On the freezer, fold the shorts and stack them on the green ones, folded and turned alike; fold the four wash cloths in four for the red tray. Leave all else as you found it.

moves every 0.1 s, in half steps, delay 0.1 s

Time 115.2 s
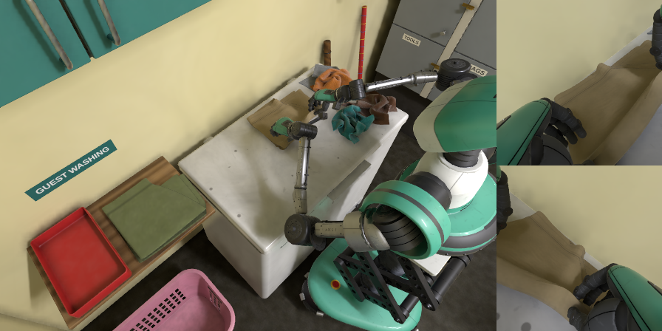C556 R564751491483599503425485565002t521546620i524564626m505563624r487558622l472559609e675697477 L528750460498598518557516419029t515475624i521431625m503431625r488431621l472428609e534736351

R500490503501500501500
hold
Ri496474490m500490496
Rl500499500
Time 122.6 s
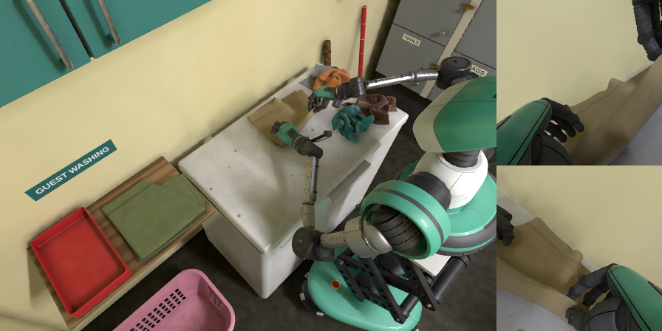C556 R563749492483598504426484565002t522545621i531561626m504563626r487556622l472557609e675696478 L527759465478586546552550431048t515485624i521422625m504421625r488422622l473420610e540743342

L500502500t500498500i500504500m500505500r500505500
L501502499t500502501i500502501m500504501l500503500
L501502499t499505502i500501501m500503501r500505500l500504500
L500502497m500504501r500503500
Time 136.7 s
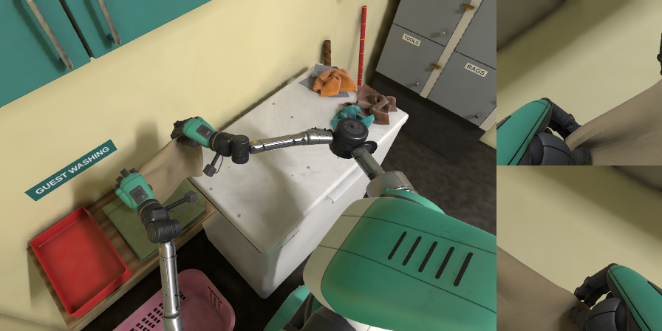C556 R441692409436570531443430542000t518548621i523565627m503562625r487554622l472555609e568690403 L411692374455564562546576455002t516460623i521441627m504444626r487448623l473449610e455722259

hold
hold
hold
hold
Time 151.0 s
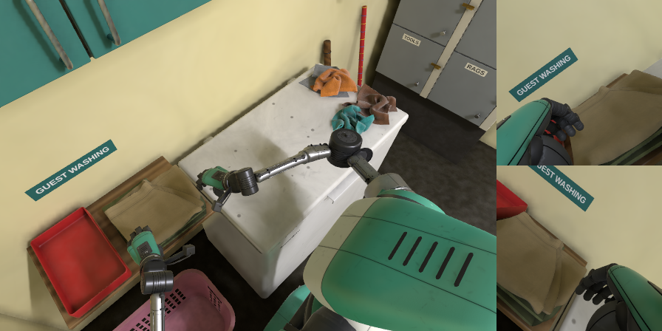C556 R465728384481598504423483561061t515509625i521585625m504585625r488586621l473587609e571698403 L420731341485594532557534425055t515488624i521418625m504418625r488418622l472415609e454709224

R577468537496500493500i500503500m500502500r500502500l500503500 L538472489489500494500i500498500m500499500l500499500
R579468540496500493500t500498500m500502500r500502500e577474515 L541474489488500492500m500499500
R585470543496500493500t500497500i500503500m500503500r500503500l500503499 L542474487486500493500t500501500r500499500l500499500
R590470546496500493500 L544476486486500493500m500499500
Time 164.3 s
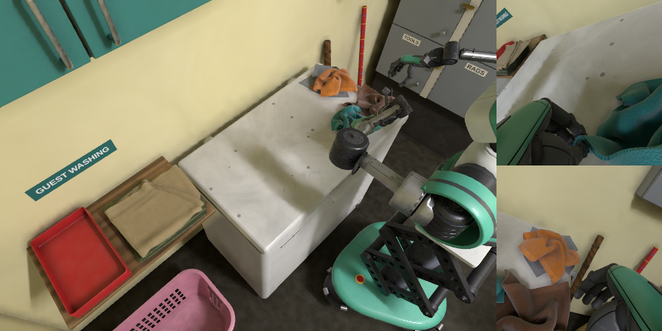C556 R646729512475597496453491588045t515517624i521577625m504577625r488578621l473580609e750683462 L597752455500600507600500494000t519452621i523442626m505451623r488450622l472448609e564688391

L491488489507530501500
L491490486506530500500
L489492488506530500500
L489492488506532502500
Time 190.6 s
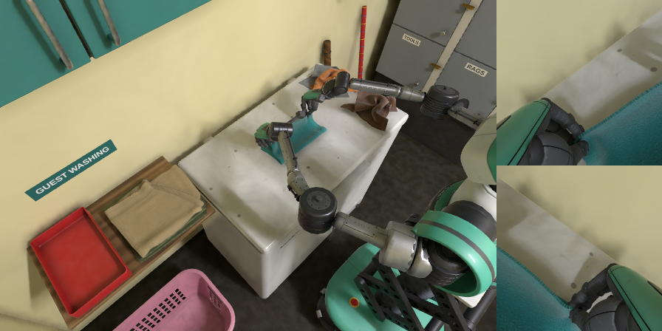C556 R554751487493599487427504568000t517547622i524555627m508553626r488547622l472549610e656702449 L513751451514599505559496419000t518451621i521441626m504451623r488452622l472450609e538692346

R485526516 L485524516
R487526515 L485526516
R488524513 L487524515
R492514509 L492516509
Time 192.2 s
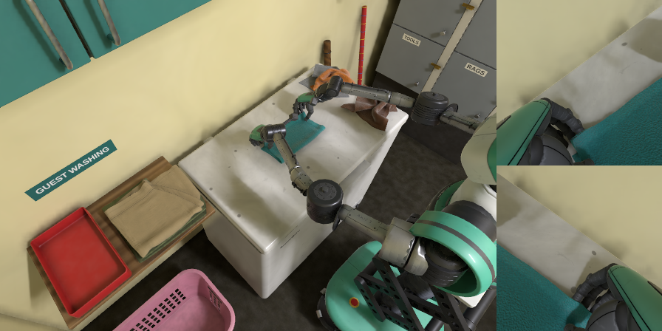C556 R550759492493599487427504568034t515522624i521571625m504571625r487567622l472571609e647704444 L509759456513599505559496419034t514478624i520430625m504429625r488431622l472431609e545697355

Rt500502500i500498500m500498500l500501500 Ll500497500
Rr500501500 Lm500501500
hold
hold
R499488501503500500500t500499500i500502500m500502500r500502500l500501500 L500486500500500503500t500501500i500499500m500499500r500498500l500498500
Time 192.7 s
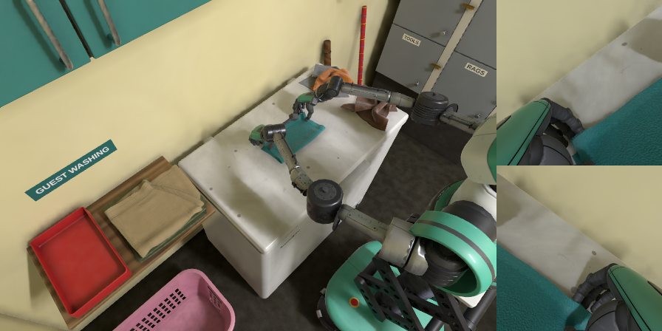C556 R550759492493599487427504568030t515524624i521569625m504569625r487570621l472572609e647704444 L509759456513599505559496419031t515476624i521430626m504430625r487430622l472428609e545697355

R499476501t500497500i500503500m500504500r500503500l500503500 L499472499500502503500t500503500i500497500m500497500r500497500l500497500
R500470503504500501500m500503500 L499466499502504504500
R503470503504498501500t500497500i500503500m500503500r500503500l500503500e512484511 L499468499503504503500r500498500l500498500
R503472503504498501500t500498500l500502500 L499474499501504501500t500502500i500498500m500498500r500498500l500498500
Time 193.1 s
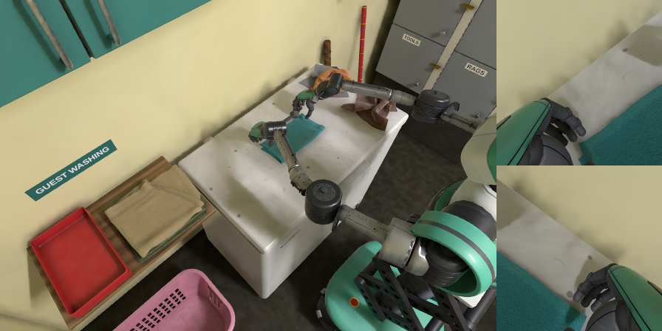C556 R550753493493599490427501568037t515521624i521572625m504573625r487573621l472575609e648701446 L509753456511599506557499418036t515479624i521428626m504427625r487427622l472425609e543694353

R504474501t500497500i500503500m500502500r500502500l500503500 L499476499500506503500t500502500i500498500m500498500r500498500l500497500
R506476500501498501500t500498500l500502500 L497482497502508504500t500502500i500498500m500498500r500498500
R507476501t500498500m500502500r500502500l500502500 L498484496502508504500t500502500i500498500m500498500r500498500l500498500
R510476501501498501500 L500486494503510503500
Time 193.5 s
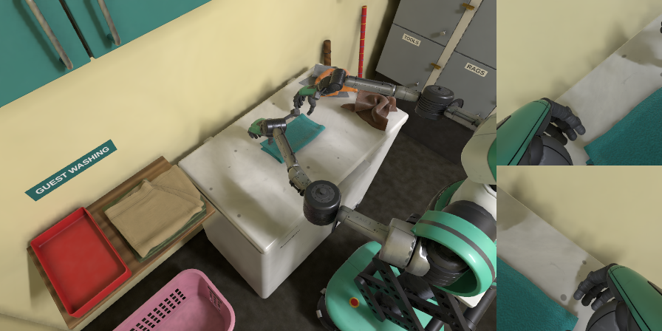C556 R551748493492599492426500567042t515519624i521575625m504575625r487575621l472578609e651700447 L508749456509599507553501415041t515481624i521425626m504425625r487425622l472422609e542693351

R514476499503498503500t500498500i500501500l500501500 L500486494503512503500t500502500i500498500m500498500r500498500l500499500
R520476499500498503500t500499500m500501500 L500488492502512504500m500499500
R524478497500498503500t500498500i500502500m500501500r500501500l500501500 L502486491502514504500t500502500m500499500l500498500
R528478498501496501500m500501500l500501500 L501486490503518503500i500499500m500499500r500499500
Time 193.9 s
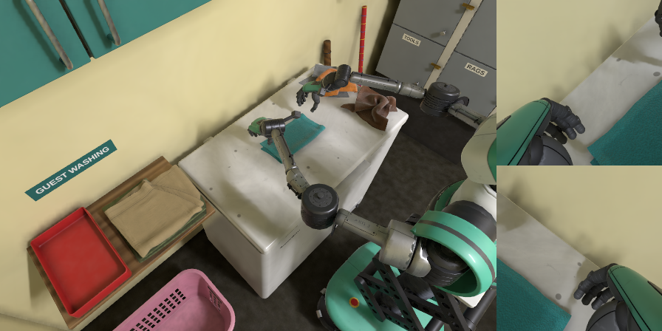C556 R554743493490599493425497566044t515517624i521576625m504577625r487577621l472579609e657699451 L508746454507600507545504411044t515483624i521423626m504423625r487423622l472421609e540692348

R531478498501496501500i500502500m500502500r500502500l500502500 L501490487501520501500t500502500i500498500m500498500r500498500l500498500
R534478495500496503500 L502490486500520503500i500499500e492496485
R538480496t500499500r500502500l500502500 L502490486502522504500i500499500e491496484
R541478496499496501500 L503488487504524504500t501501500i500499500
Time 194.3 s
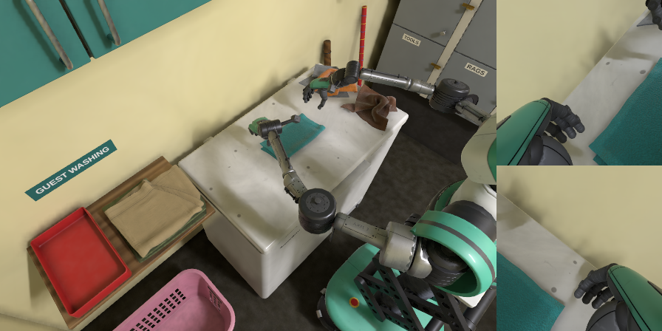C556 R562739492489599493423496564047t515516624i521578625m504578625r487579621l472581609e667699454 L508744452505600508530506405048t514484624i521422626m504422625r487421622l472419609e538692345

R544478496501496501500t500498500i500501500m500501500r500502500 L503492484503526503500t501502500i500498500m500499500r500499500l500499500
R548480494501496501500l500501500 L503492481502528504500
R551482494499494501500t500498500i500502500m500502500l500502500 L503494481502528504500t500502500m500498500r500498500l500498500
R553482494499494501500l500501500 L504494480503530503500i500499500
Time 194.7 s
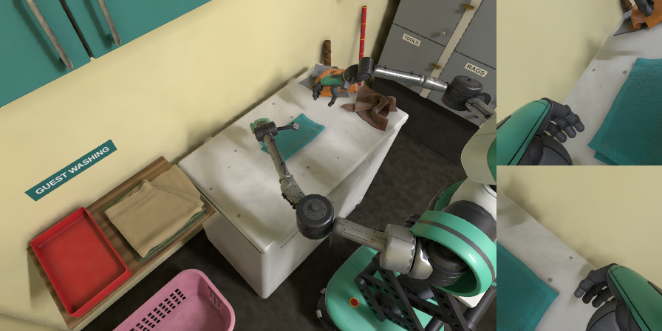C556 R570735491488599494422494562050t514514624i521579625m504579625r487580621l472582609e675698456 L509743448504600509513508401050t515486624i521420626m504421625r487420622l472418609e536693342

R556482494500494503500t501498500i500502500r500501500l500501500e563490505 L504494480503532503500i500499500r500498500l500498500
R560482492500494503500m500501500 L503494479502534504500t500501500m500499500
R563482492500494503500m500501500r500502500l500501500 L504496477502536504500t500502500i500498500m500499500l500499500
R565484493499494501500t500499500i500501500m500501500 L506496476502536504500m500499500
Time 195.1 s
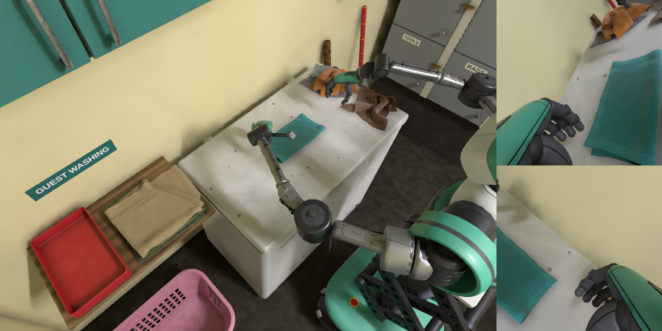C556 R584731490486599494419492558053t515513624i521581625m504581625r487581621l472584609e692697456 L510742444503599509484510402053t515487624i521419626m504419625r487418622l472416609e536696340

R560486492500494500500m500501500 L504498477502534504500t500501500
R539490495 L502500486501522501500
L501500496
hold
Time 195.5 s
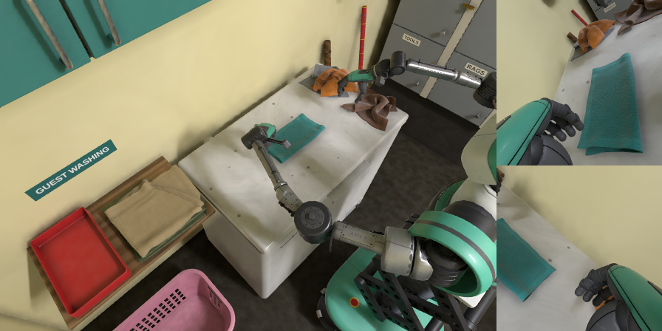C556 R593729489485599494418491556055t515512624i521582625m504582625r487582621l472584609e701696455 L510741440503599510468511406055t515488624i521418626m504419625r487418622l472416609e536697340

L500500500
hold
R501498499
R503498497 L501498496 B501500500
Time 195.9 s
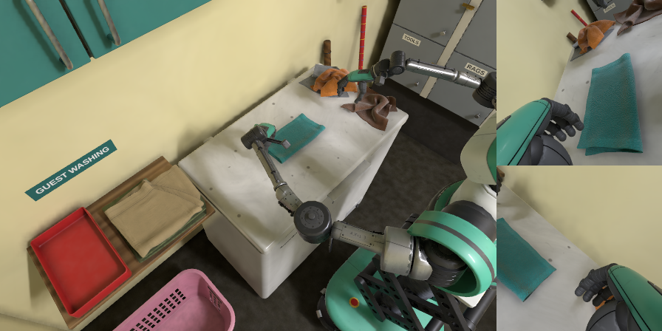C556 R593729489486599494417492556055t515512624i521582625m504582625r487582621l472584609e701696455 L510741440503599510468510406055t515488624i521418626m504419625r487418622l472416609e536697340

R504498493 L502500491 B503499500
R505500488 L505500488 B506499500
R508502485 L508500485e490494475 B509498499
R509502484 L509500481 B511498499
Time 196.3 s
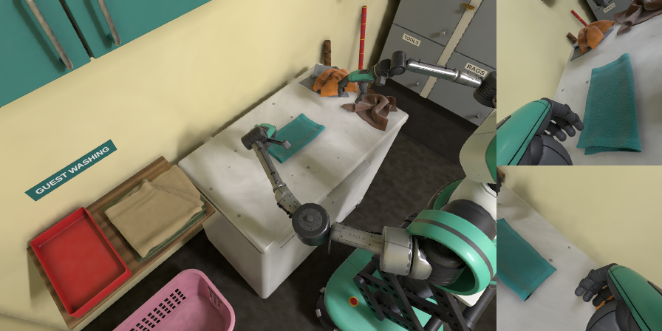C556 R593729488486599494418491556055t515512624i521582625m504582625r487582621l472584609e701696457 L511741440503599510468510406055t515488624i521418626m504419625r487418622l472416609e533697338

R510500480 L510500480 B512497499
R513500477 L514502475 B513497500
R513498474 L514498472 B514497499
R514500472 L514498472 B515497499
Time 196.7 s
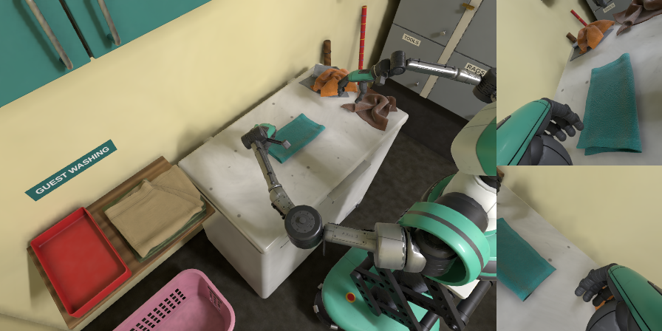C556 R593729488486599494418491556055t515512624i521582625m504582625r487582621l472584609e702695459 L511741440503599510468510406055t515488624i521418626m504419625r487418622l472416609e529697336

R514500472 L514500472 B515497499
R513500474 L514500472 B515497500
R513498474 L514498472 B514497499
R513498477 L512498474 B513497499
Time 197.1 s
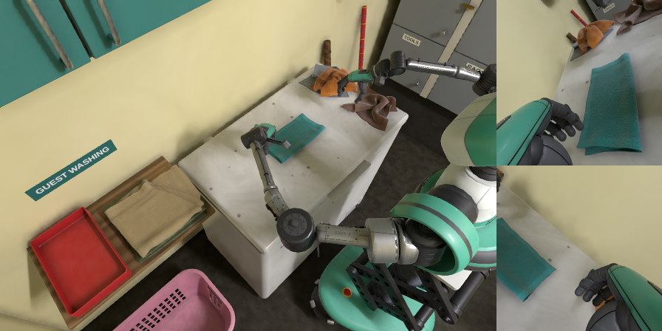C556 R593729488486599494418492556055t515512624i521582625m504582625r487582621l472584609e703695465 L510741440503599510468510406055t515488624i521418626m504419625r487418622l472416609e523697334

R513498479 L511498478 B512497499
R509500481 L510498482 B510498500
R508500485 L508500485 B508498500
R505500488 L506500487 B506499500
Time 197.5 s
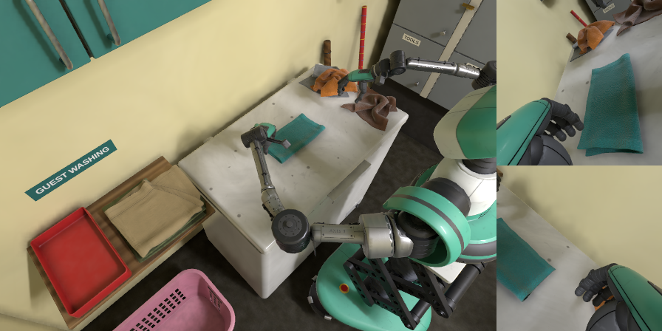C556 R593729489486599494418492556055t515512624i521582625m504582625r487582621l472584609e704694467 L510741441503599510468510406055t515488624i521418626m504418625r487418622l472416609e521697334

R504498493
R503498497
L500500497500498500500
hold
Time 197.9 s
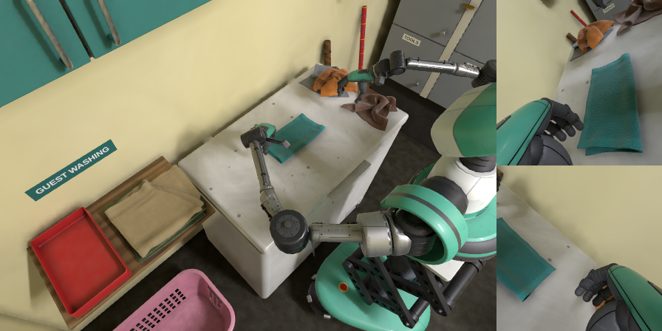C556 R593729488486599494418492556055t515512624i521582625m504582625r487582621l472584609e704694468 L510741440503599510468510406055t515488624i521418626m504418625r487418622l472416609e520697333

hold
hold
L508504507502514504500
L515508513503526508500
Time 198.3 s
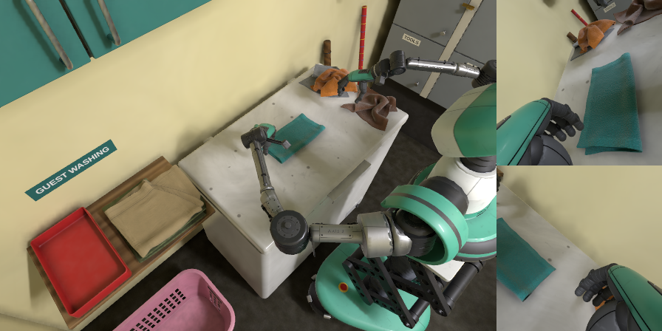C556 R593729489486599494418492556055t515512624i521582625m504582625r487582621l472584609e704694468 L511742441502599510465510407055t515488624i521418626m504418625r487418622l472416609e520697334

L518512516503530508500
L518514516503530508500
L517516514505528507500
L514516512505524507500
